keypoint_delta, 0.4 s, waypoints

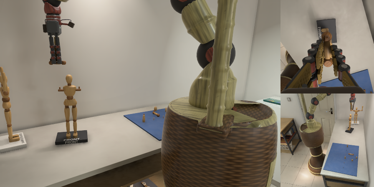R -404 95 1038, 2 100 1, -21 -1 98, 15. Base. Camera 1341, 1 24 97, 100 -3 0

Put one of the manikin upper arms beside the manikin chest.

R478577494495500515500501485 B500500500
